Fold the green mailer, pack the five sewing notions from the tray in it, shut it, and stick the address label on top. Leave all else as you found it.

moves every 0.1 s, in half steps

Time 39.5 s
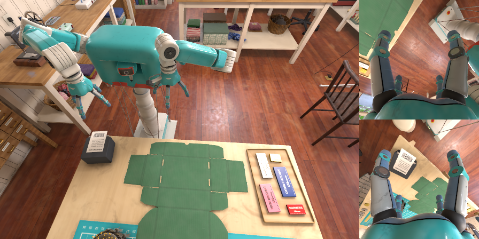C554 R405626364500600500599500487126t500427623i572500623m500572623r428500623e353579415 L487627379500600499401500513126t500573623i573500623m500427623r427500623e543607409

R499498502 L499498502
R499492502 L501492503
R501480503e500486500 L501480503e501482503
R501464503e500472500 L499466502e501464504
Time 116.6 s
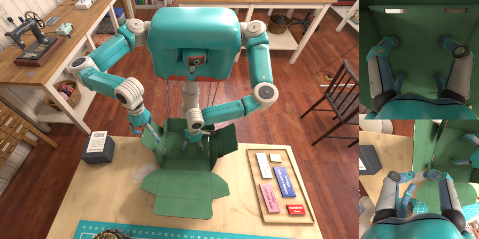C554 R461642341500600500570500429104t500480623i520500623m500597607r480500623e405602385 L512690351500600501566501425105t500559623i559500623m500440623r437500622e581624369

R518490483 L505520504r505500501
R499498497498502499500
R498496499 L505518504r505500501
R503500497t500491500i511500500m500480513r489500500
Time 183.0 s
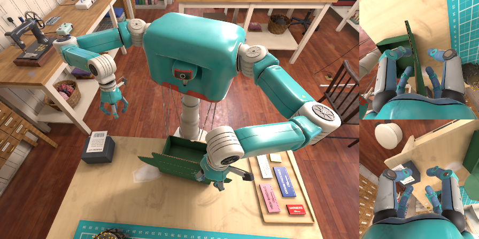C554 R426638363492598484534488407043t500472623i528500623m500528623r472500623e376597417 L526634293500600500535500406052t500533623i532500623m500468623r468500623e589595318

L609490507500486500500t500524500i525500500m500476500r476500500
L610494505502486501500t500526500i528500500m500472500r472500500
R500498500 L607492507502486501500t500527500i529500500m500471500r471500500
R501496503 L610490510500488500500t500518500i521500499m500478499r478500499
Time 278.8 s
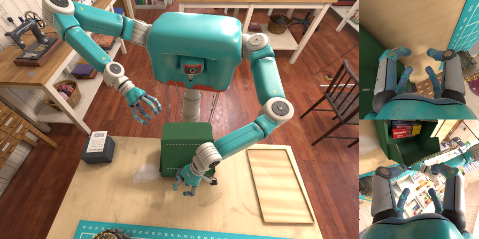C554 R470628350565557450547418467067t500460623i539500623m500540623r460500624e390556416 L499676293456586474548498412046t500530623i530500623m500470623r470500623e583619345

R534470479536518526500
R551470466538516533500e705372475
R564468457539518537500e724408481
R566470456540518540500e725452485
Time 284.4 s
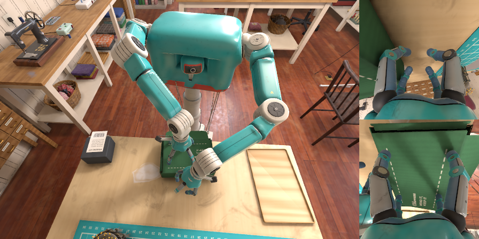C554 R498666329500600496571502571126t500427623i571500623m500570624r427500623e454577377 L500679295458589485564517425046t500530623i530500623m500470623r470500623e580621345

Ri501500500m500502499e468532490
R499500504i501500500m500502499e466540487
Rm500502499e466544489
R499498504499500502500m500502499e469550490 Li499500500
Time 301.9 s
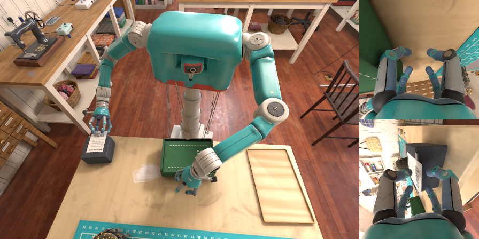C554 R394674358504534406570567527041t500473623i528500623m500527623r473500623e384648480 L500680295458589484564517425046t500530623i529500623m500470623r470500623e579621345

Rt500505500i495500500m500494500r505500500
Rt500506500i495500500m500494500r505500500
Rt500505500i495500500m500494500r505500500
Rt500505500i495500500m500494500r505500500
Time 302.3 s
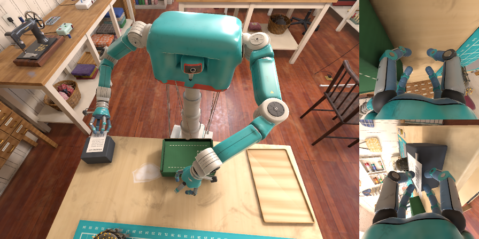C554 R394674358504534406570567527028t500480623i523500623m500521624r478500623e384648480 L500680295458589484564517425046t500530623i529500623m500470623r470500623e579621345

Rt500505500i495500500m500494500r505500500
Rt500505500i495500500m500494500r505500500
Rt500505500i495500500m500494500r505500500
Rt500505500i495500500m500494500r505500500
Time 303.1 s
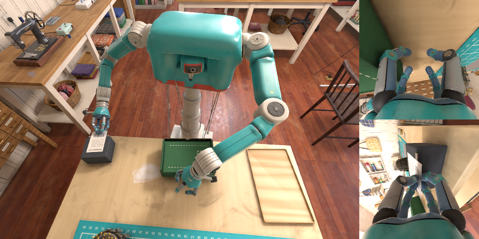C554 R394674359504534406570567527004t500492624i512500623m500509624r489500624e384648480 L500680295458589484564517425046t500530623i529500623m500470623r470500623e579621345

Rt500500499i494500500m500498499r506500500
Ri494500499r507500499
Rt500510495i490500494m500486492r511500493
Rt500522486i474500480m500470478r527500479
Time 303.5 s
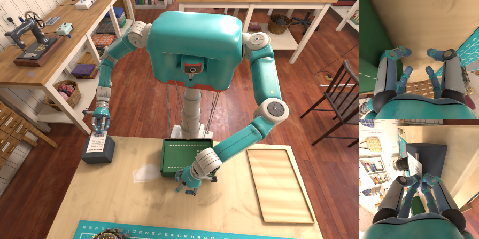C554 R394674359504533406570567527004t500491624i509500625m500509625r492500625e384648480 L500680295458589484564517425046t500530623i529500623m500470623r470500623e579621345

Rt500530476i463500462m500459460r538500460
R499498502t500531473i462500460m500459456r540500456
R500492506i464500462r539500457
R498482512m500460457r539500458e499494510
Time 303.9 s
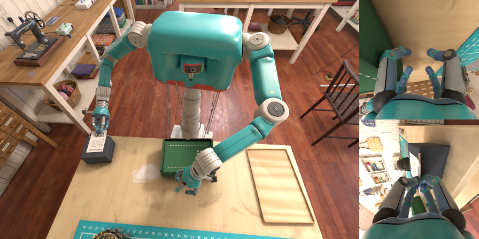C554 R394673358504533406570567526000t500495622i506500622m500505623r494500623e384647480 L500680295458589484564517425046t500530623i529500623m500470623r470500623e579621345

R499468516r538500459e499492516
R501458523e500492519
R503452518e501492517
R507448513
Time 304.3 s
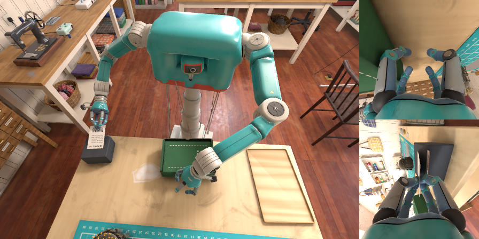C554 R394665362504534406570567527000t500495623i506500622m500505623r494500623e384646484 L500679295458589484564517425046t500530623i529500623m500470623r470500623e580621345

R518442510i465500464
R531436508500498500500
R549438499502490501500
R563446486501480503500e468470463
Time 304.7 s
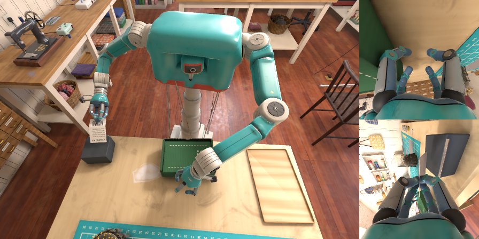C554 R401653363507534406569567529000t500495623i506500622m500505623r494500623e382644483 L500679295458589484564517425046t500530623i529500623m500470623r470500623e579621345

R579466470503464503500e454450441
R591486457505452506500e444432417 L501494498
R595494452506446506500 L504480489
R592496454506446506500 L510466480501498496500
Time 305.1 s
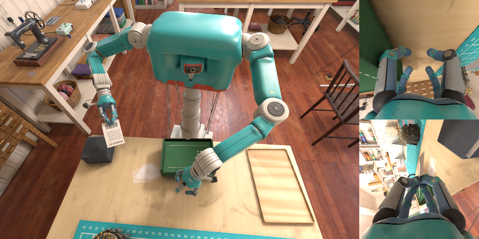C554 R421649355535538414553568552000t500495623i506500622m500505623r494500623e371631466 L500678294458589484564517425046t500530623i529500623m500470623r470500623e579620345

R588494452505448506500 L526448485505498491500
R588494454505448506500t500530473i465500465 L539438496507498485500
R590494453506448506500 L548432501508498482500
R595494450506446506500 L551432506510498480500
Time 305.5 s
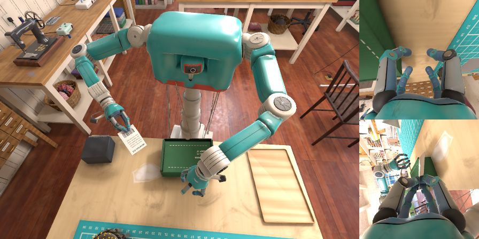C554 R438649346559543432530567568000t500495622i506500622m500505623r494500623e370623441 L506668292465593487566515427046t500530623i529500623m500470623r470500623e581612343

R600494450506444506500 L552442521510498480500
R599494452505444506500 L556454541509498480500
R601492452505444506500 L559466559509500480500
R599492452506446506500i466500466 L558474569509500480500
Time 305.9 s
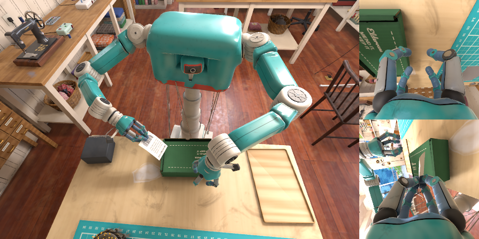C554 R460649336580548463496565576000t500495622i506500622m500505623r494500623e383630414 L518657298479598493569509429046t500530623i529500623m500470623r470500623e589603343

R597496453506448508500 L555480572507500479500
R593500458504454508500 L555482572507498479500
R581510471503468509500 L544486573507498477500
R563522486502484513500 L526492571506500475500
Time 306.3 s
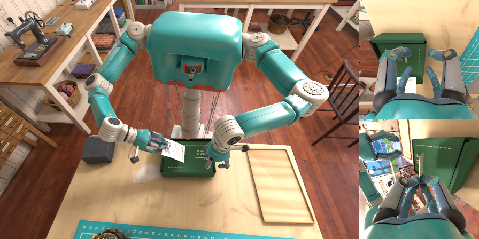C554 R483650326584554498463560571000t500495622i506500622m500505623r494500623e404628391 L531653315497600498571501429046t500530623i529500623m500470623r470500623e598599345

R547530496500494515500 L498502566504500474500
R538530499500500513500 L476512557502500475500
R525520500499502508500 L479510533501500484500
Rt500530472i466500467m500461456 L492502512
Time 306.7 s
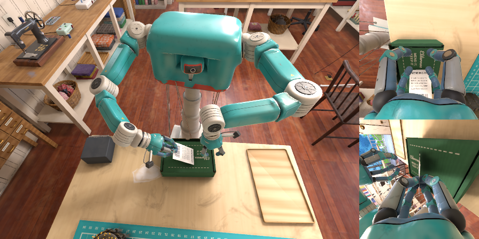C554 R491656325579561500456556570000t500495622i506500622m500505623r494500623e411627387 L529655326514599500570490429046t500530623i529500623m500470623r470500623e592598343

hold
hold
hold
hold
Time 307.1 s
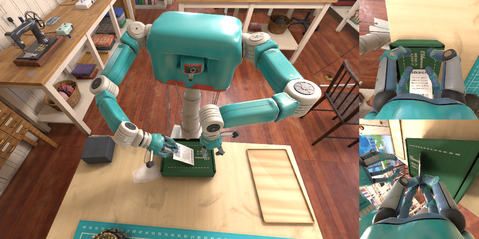C554 R491656326579562500456556570000t500496622i506500622m500505623r494500623e411627387 L529655326514599500570490429046t500530623i529500623m500470623r470500623e591598343

hold
L499500504
Ri466501468
hold
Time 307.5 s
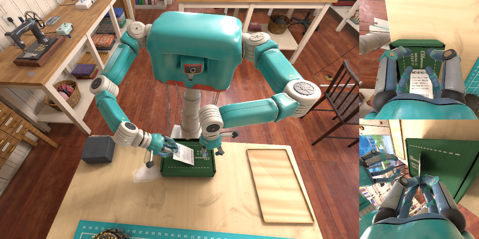C554 R491656325579561500456556570000t500496622i506500622m500505623r494500623e411627387 L529655326514599500570490429046t500530623i529500623m500470623r470500623e591598343

hold
R499506504 L485504501
R497516503 L468512502
R493520502 L460516502
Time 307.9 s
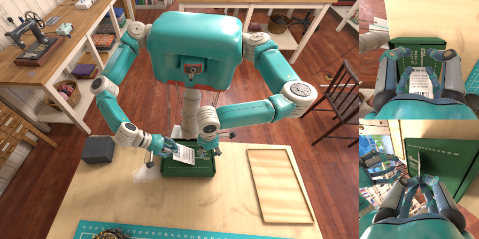C554 R491658326579561500456556570000t500496622i506500622m500505623r494500623e411628387 L525657326514599500570491429046t500530623i529500623m500470623r470500623e588599343

R494518500t500531472i467501469 L460516502
R495518503 L463518503
R495516503 L468518502
R493516502 L474518502
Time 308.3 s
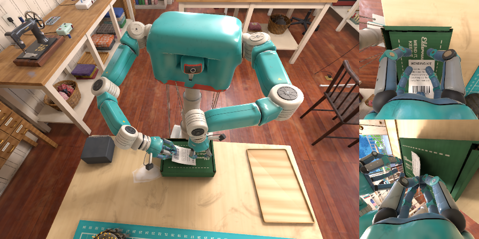C554 R490663326579561500456556570000t500496622i506500622m500505623r494500623e411630388 L517661326514599500570491429046t500530623i529500623m500470623r470500623e579602342

R491514501 L482520503
R491514501 L489522503
R493514502 L491520501
R497508503 L496512501
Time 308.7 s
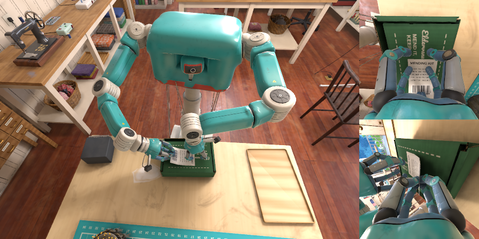C554 R488666325579561500457556570000t500496622i506500622m500505623r494500623e411632389 L514667326514599501570491429046t500530623i529500623m500470623r470500623e576605342

Rt500531471i467501470m501460456
hold
hold
hold
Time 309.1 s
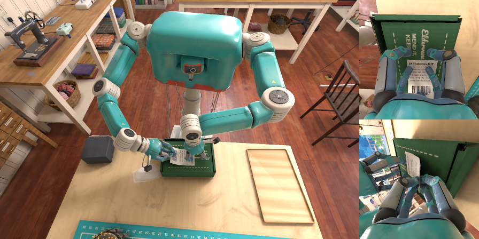C554 R488667325579561500457556570000t500496622i506500622m500505623r494500623e411632389 L514667326514599500570491429046t500530623i529500623m500470623r470500623e576605343

hold
hold
L501496503
Ri468501471m501460455
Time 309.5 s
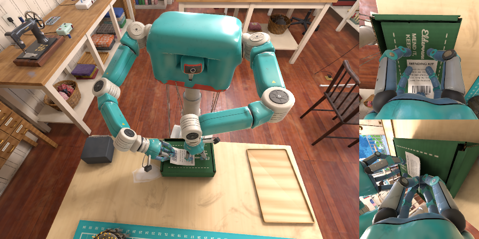C554 R488667325579561500456556570000t500496622i506500622m500505623r494500623e411632389 L514667326514599500570491429046t500530623i529500623m500470623r470500623e576605343

hold
L499496502
hold
L499500502
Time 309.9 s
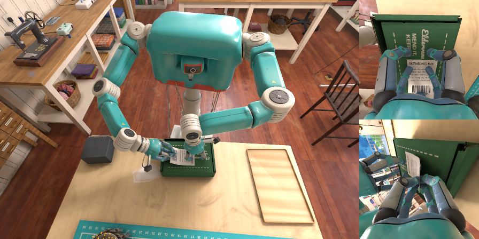C554 R488667325579561500456556570000t500496622i506500622m500505623r494500623e411632389 L514667326514599500570491429046t500530623i529500623m500470623r470500623e576605342

L501506503
L501508503
Rt501531470i468501472m501460455 L499506502
L499506502
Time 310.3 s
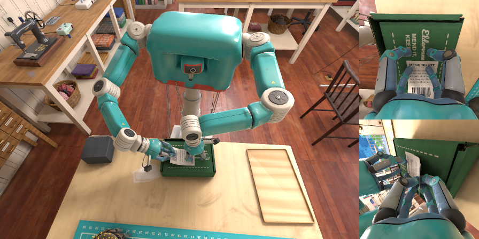C554 R488667325579561500456556570000t500496622i506500622m500505623r494500623e411632389 L514669326514599500570491429046t500530623i529500623m500470623r470500623e576606343

L501508503
L501508503
L501508503
L501510503
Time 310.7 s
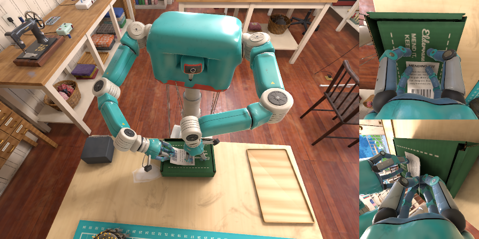C554 R488667326579561500456556570000t500496622i506500622m500505623r494500623e411632389 L514670326513599500570491429046t500530623i529500623m500470623r471500623e576607343

L502496501r499500501
L502496501
Rt501531470i468501473m501460455
Rt501531470i468501473m501460455
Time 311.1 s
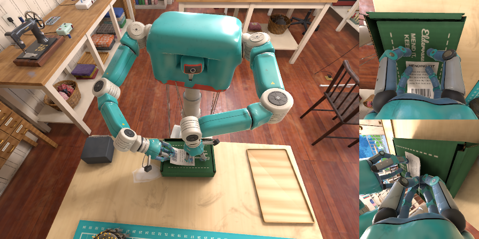C554 R488667325579561500456556570000t500496622i506500622m500505623r494500623e411632389 L514670326513599500570491429046t500530623i529500623m500470623r471500623e576607343

Rt501531470i468501473m501460455
Rt501531470i468501473m501460455
Rt500520486i480501487m501473479r525500481 L501500503498500499500r499500501
R501492503t500502499i498500499m500497499r503500499 L501502503496502499500
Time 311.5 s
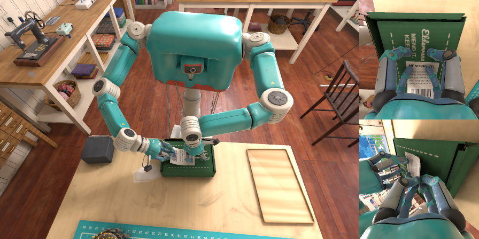C554 R488667325579561500457556570000t500495622i506500622m500505623r494500623e411632389 L514670326513599500570490430046t500530623i529500623m500470623r471500623e576606343

Rt500499500i501500500m500501500r499500500 L501506503496502499500
Rt500498500i502500500m500502500r498500500 L501508503494500498500
Rt500497499i503500499m500504499r497500499 L501510504r498500500
Rt500494499i506500499m500508499r494500499 L499510504
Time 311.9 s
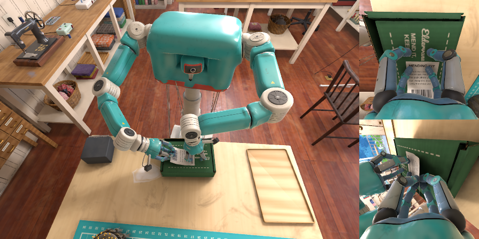C554 R488666326579561500457556570002t500492623i509500623m500508624r491500623e411632389 L514670326514599496570488430045t500530623i529500623m500471623r471500623e576606343

R500496500t500490499i507500500m500511499r493500499 L495508503
Rt500492500m500512500r494500500 L494508500r497500501
Rt500496501i504500501m500511500 L491508501
L491506501m500496502r496500502
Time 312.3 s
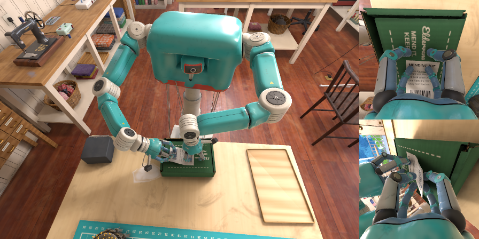C554 R488666326579561500456556570020t500483623i516500623m500516622r485500623e411632389 L512671326514599496570488430042t500530623i529500623m500474622r472500622e574607343

Rm500507501 L493506502m500495502
Rm500504501 L496506501m500493503r494500503
Rm500502501 Lr493500503
Rm500500502 Lm500492503r492500503
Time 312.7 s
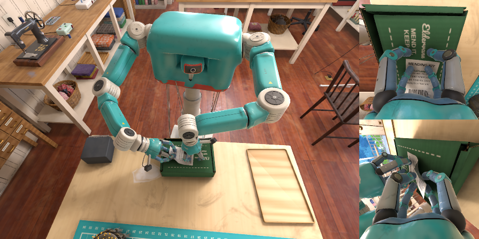C554 R488666326579561500456556570025t500483623i517500623m500521622r484500623e411632389 L511670326514599496570487430042t500530623i529500623m500474622r474500622e573607343

Rm500499502 Lm500491503r491500503
Rm500498501 Lm500490503
R491496501 Lm500489503r490500503
R481492500m500497500 Lm500488503r489500503
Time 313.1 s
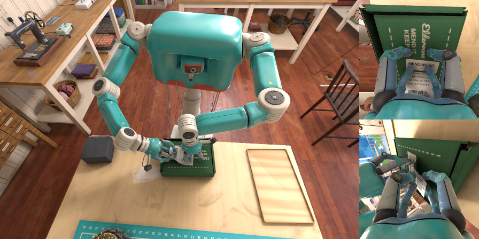C554 R487666326579562500456556570024t500483623i517500623m500520624r484500623e410632389 L511670326514599496570487430042t500530623i529500623m500474622r473500622e573607343

R475490500m500497500 Lm500487503
R471488499m500496499 Lr489500503
R468488500
R473490500 Lm500491502
